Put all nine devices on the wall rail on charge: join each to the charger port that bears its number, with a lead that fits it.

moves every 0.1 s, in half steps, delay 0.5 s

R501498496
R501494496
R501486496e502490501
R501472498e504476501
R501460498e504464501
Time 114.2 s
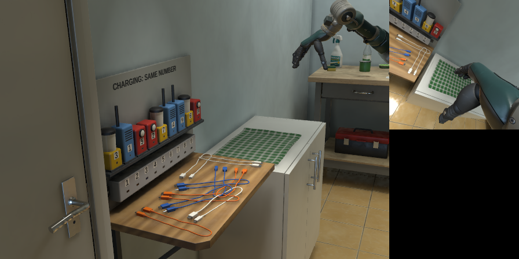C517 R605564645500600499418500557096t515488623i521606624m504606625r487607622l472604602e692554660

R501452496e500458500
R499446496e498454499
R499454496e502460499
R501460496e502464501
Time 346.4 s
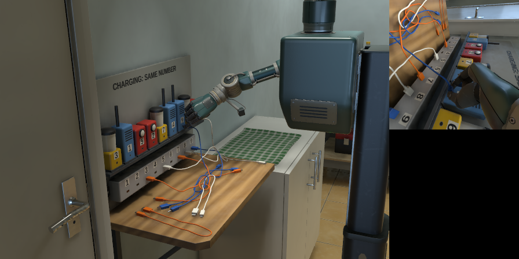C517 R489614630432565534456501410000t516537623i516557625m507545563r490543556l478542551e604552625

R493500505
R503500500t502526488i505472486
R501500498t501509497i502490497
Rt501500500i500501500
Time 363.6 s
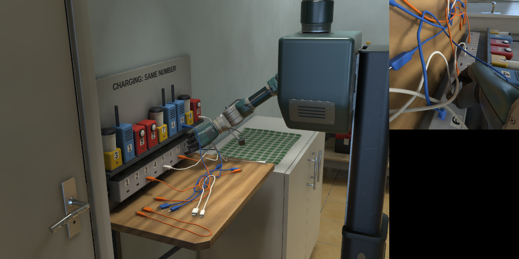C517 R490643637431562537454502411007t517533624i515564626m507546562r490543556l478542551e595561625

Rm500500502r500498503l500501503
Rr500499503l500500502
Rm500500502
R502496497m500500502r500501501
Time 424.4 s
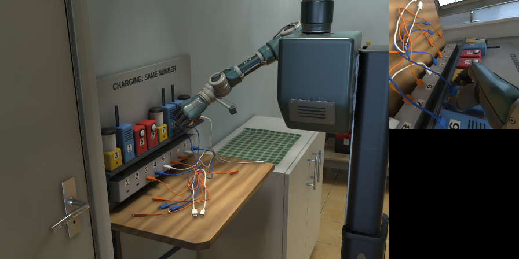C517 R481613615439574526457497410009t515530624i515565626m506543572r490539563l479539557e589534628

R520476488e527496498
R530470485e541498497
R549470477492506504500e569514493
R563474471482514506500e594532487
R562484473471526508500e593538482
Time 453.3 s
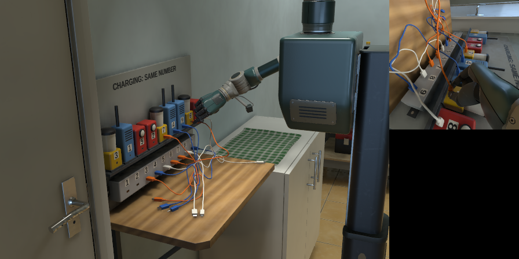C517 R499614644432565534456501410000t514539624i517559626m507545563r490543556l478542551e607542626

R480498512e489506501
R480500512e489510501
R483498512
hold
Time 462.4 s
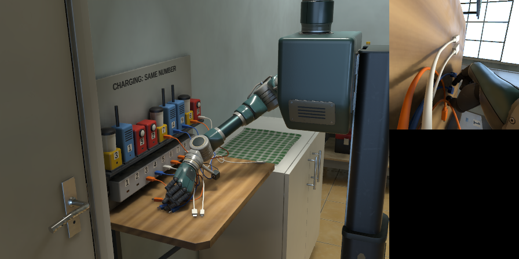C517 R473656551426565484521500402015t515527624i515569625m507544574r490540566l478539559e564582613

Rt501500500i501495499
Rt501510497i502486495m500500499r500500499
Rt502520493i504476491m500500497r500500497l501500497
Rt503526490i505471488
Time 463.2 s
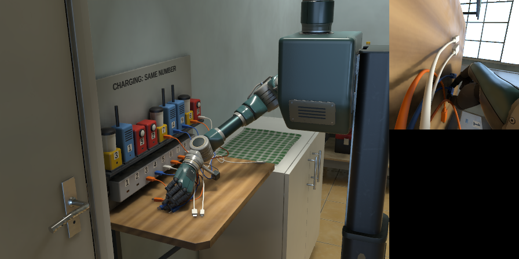C517 R473656550426565484521500402006t515532624i515562626m507544574r490540566l478539559e564583613

hold
Rm500500497r500501497l500500498
hold
R503496500m500500497r500501498l500501498
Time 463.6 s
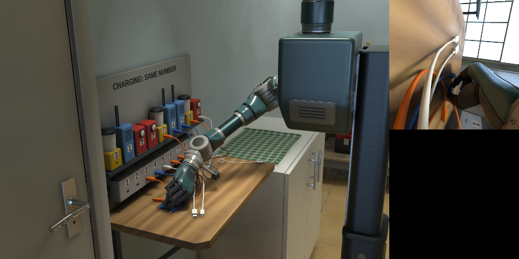C517 R473656550425565484521500402003t515534624i516561626m507544570r490540562l479539556e564583613

R503482500
R498466496500508500500t502522492i503474489m500501498r500501498
R493458489500518500500t501515495i501481493m500501498l500501499
R487462484498530499500t501510497i500485495r499501499
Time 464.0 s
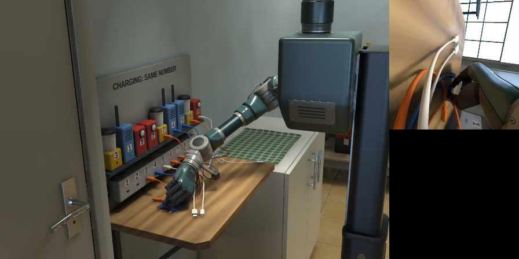C517 R473656550425565484521500402003t515535624i516561626m507544566r490541558l479540553e564583613

R477466477496540499500r499501499
R473472473494546501500t501512497e414416499
R470478479496548502500t502515495i503483494r500501500
R467486487497550500500t502518494i503481493
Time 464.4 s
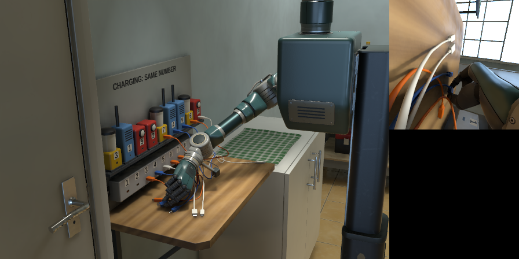C517 R473653551425565486518500402003t515534624i517560626m507545564r490542557l478541552e564580615

R461488487497550500500t502521492i504478491e439486467
R456492491498546503500t502523492i504476490
R454496497498542503500t503525490i505474488
R456500501499530502500t503525490i504473488
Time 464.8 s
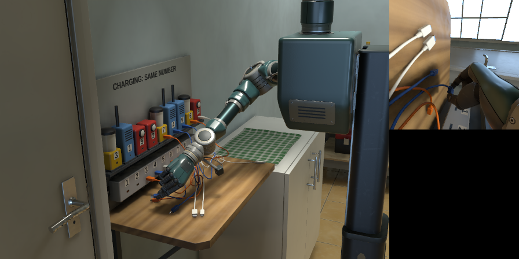C517 R468645547424565505491497400005t515533624i515560626m507545562r490543556l478542551e552566616

R465502503500516500500
R479500504t505520493i503478491
Rt504513496i502485495
Rt504512497i502487496
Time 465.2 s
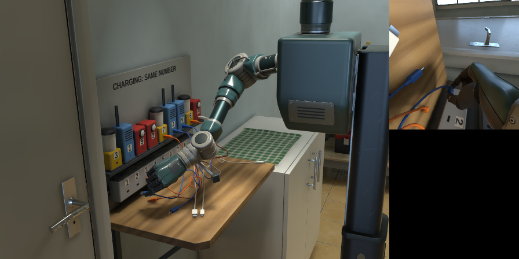C517 R459643546430565529457494410004t515533624i517560626m507545562r490543556l478542551e538561609

hold
hold
Rt501512496
hold
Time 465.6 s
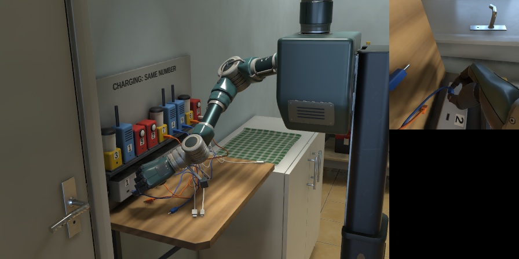C517 R452643548434565539444493418004t514533624i516560626m507545562r490543556l478542551e533562604

R500500497499502502500
hold
Rt500510497i501488496
Ri501489496
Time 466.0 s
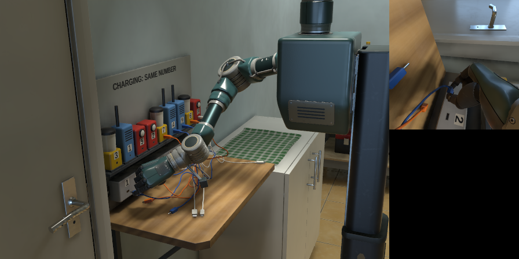C517 R452643548434564539444493417005t516533625i516560626m507545562r490543556l478542551e533562604

Rt500509498
Ri501490497m500500501
hold
Ri501491497
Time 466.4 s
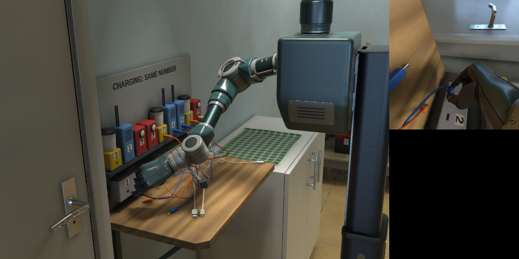C517 R452643548434564539443492418005t516533624i516560626m507545562r490543556l478542551e533563604

Rr500500501
hold
Rt500509497m500500501l501499501
hold
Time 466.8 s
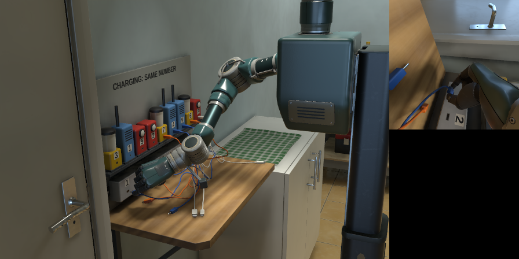C517 R451643548434564539443492418006t515532625i516560626m507545562r490543556l478542551e533563604

Ri501491498
hold
hold
hold
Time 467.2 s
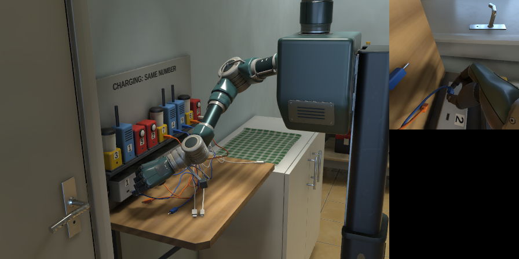C517 R451643548434564539443492418006t515532625i515560626m507545563r490543557l478542551e533563604

hold
hold
hold
hold
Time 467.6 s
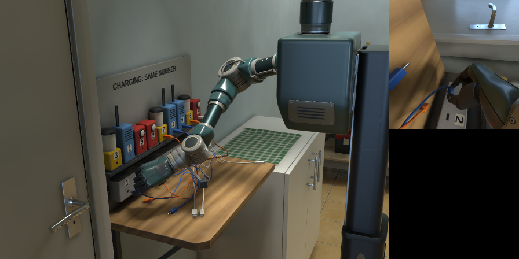C517 R451643548434564539443492418005t515533624i515560626m507545564r490543557l479541552e533563604

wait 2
R494498498496498492500e488474499
R488496499494496485500e460432483
R489496501t501509498i502490497r500499500e460440479
R493498502501500496500
R497500500500500497500t501508498
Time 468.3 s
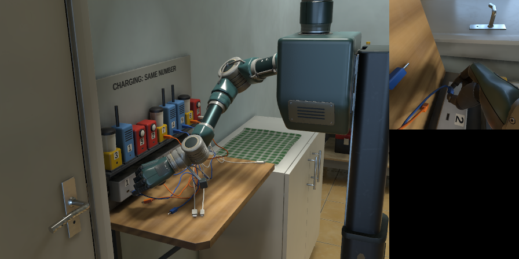C517 R451643548434564539443492418005t515533624i515560626m507545564r490543557l479541552e533563604

R497498500i501491497
R497498500
R496498499
R496498499
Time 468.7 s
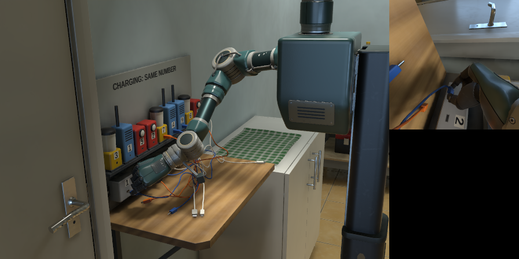C517 R450643548438569536445493417005t515533624i515560626m507545564r490543557l479541552e527554602

R494498501
R494500501t501510497i501491497
Rt501512497i502489497r500501499
Rt501513496i502488496
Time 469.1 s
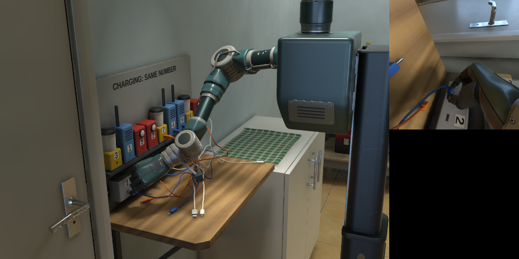C517 R449643549439570536444494417005t515532624i516560626m507545564r490542557l479541552e526552601

Rt500514496i502486496m500500499l500501499
Rt500516495i502485495
Rt500517494i502483494
Ri503483494
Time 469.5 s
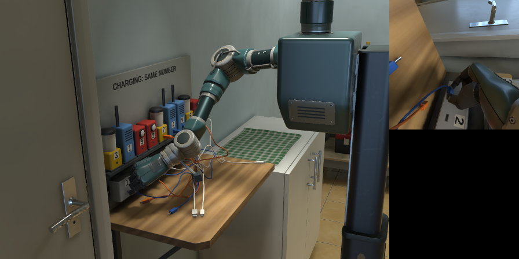C517 R448643549439570536445494417005t516532624i516560626m507545564r490542557l479541552e526552601

hold
Rt500516495
hold
hold
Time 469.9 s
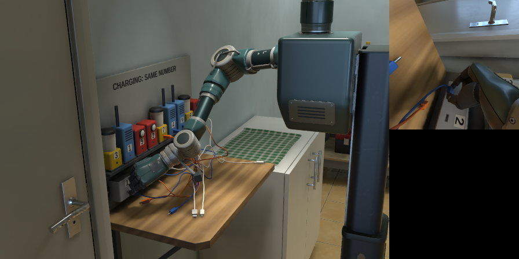C517 R448643549439570536445494417005t516533624i516559626m507545563r490543556l478542551e526552601

hold
hold
hold
R499498502499494502500t501520493i503480492
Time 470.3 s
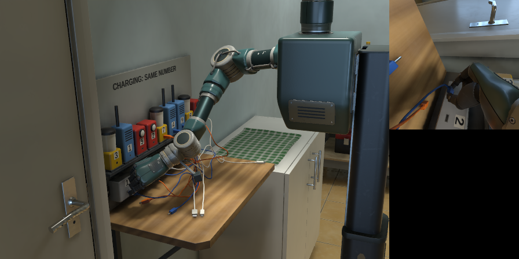C517 R448643549439570536445494417005t516533624i516560626m507545563r490543556l478542551e526552601

R498496503499490502500t502527489i505473487
R499498504499492502500t502528488i505472487
R498498503t502529488i505472487
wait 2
R495500503t502533484i506468483
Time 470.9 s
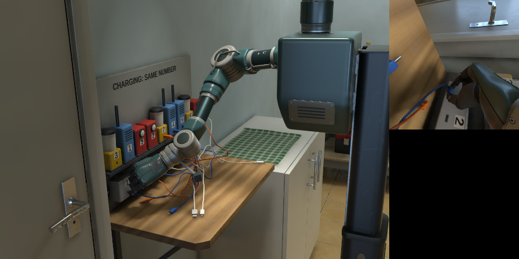C517 R448643549438570534446493416004t516533624i516559626m507545563r490543556l478542551e527553602

R492498504t503537481i507464480
R489498507t503538481i507463479
R488498509
R486498512
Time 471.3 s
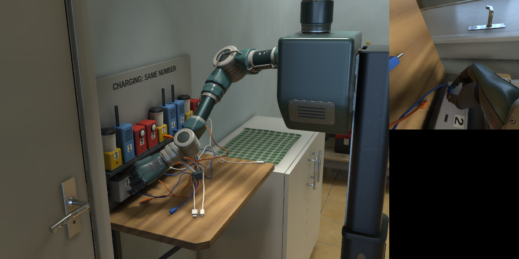C517 R448642549436571531449492414004t516533624i516559626m507545563r490543556l478542551e528553603

R483498512
R483498512
R482498514
R479498514
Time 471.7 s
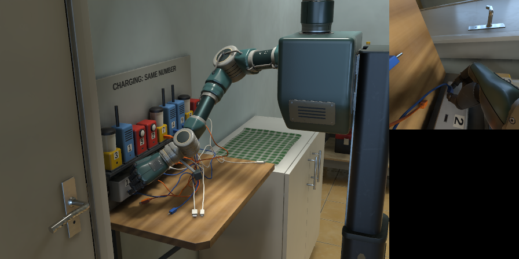C517 R448642549437571531449492414003t516534624i516559626m507545563r490543556l478542551e528553603

R478498515
hold
hold
R493500505
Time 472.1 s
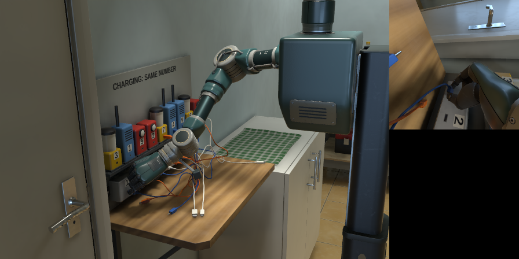C517 R447642549437571531450492414003t516534624i516559626m507545563r490543556l478542551e528553603

R501500498t502529487i505471486
R501500498t500510497i501489497
Rt501500500i500501500
Rt501499500
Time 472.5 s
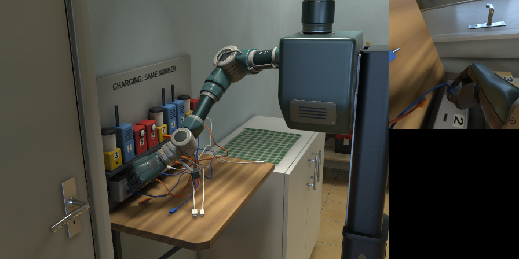C517 R446642550437571530450492414003t516534624i516559626m507545563r490543556l478542551e528553603

Rt501499500i501501500
Rt500498500i500501500
Rt500495500i500505499m500500502r500499501l500499501
Rt500494500i499506499m500501504r500500503
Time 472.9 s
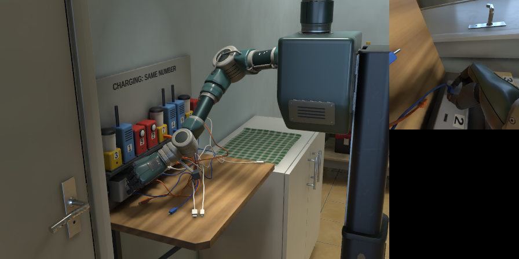C517 R446643550436571531449492414004t515533624i516559626m507545563r490543556l478542551e528553603

Rt499497500m500500505r500498506l501498505
Ri499502500m499500506r500499503l500499503
Rt499501500r500497504l501499506
Ri500499500r500498503
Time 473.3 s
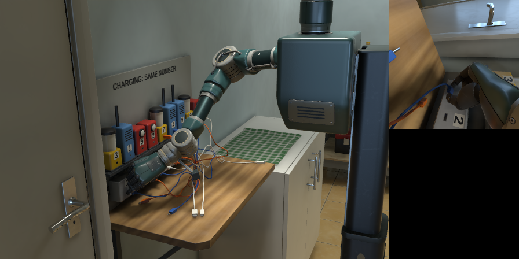C517 R446643550436570532449492414008t516531624i516562626m507545563r490543556l478542551e528553603

Ri500499500m500500502r500499504l501499504
Rm500500502r500500502
Rr500501502
R502498497m500500501
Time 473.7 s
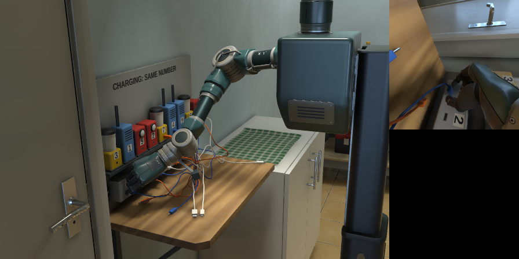C517 R446643550436570532449492414015t515526624i516568625m507545568r490541561l478540555e528553603

R507494495m500499501
R513488493
R521478489m500499501
R528470487501498498500t500503500i500497500m500499501
R542462492501488496500t500506499i500494499r500500499
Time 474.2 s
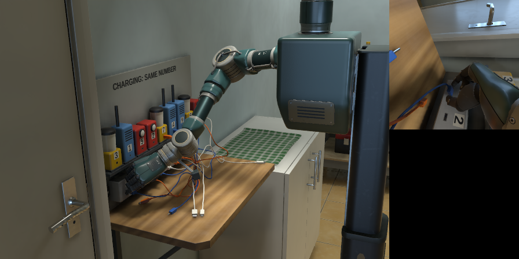C517 R446643550436570532449492414014t515527624i515567626m506545572r490540565l479539559e528553603

R549460503502476491500t500502500i500498500m500500501r499500500
R533476529503462487500t500506499i500494499m500501500r500500499
R512500550502456484500t500499500i500501500m500500501r500500501
R500538546504464485500
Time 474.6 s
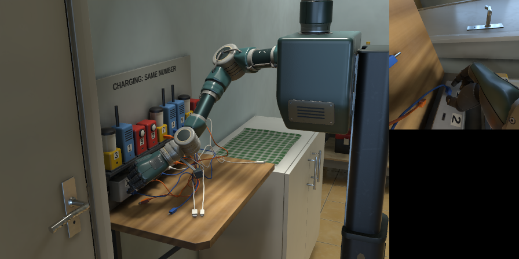C517 R449640549436570531449492414014t515527624i516567626m506544573r490540566l479539559e528551604

R496566528503478490500t500497501
R498564509
R500542503
R503520500502500501500i499500500
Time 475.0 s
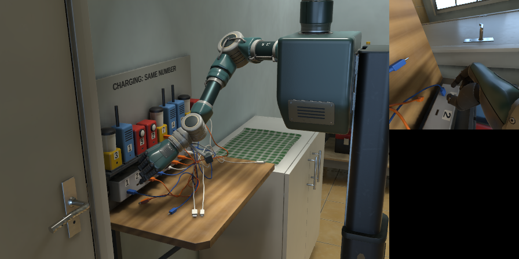C517 R457633552436574519468497405005t515532624i516561625m506544574r490540566l479539559e537542612

hold
hold
hold
R499510494506500499500
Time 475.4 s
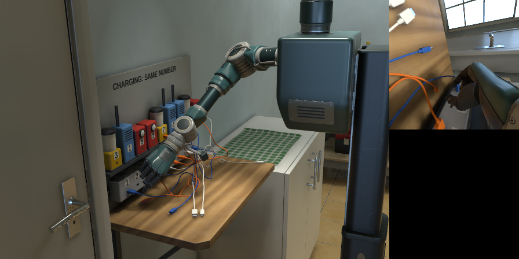C517 R457644557439578511481500402009t515530624i516564625m506543575r490540566l479539560e540552613

R497520495511500499500
R495524496
R498524499
R501516498501500498500
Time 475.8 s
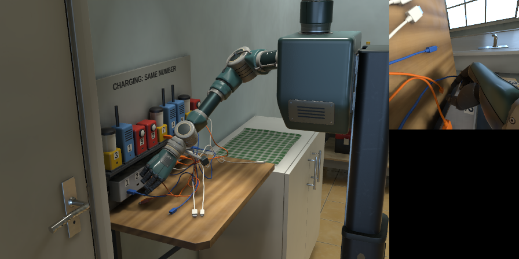C517 R457647558438578512482500402009t515530625i515563625m506543575r490540566l479539560e540555612

R501504498
hold
hold
R498504496498502506500i500501501
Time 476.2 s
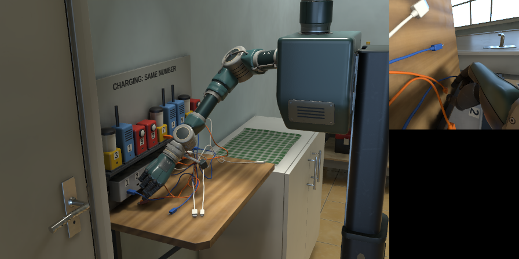C517 R456651557439578515482505402009t515530625i515563625m506543575r490540566l479539560e536554610

R498510496495504509500
R501514498
R501512498500502503500
hold
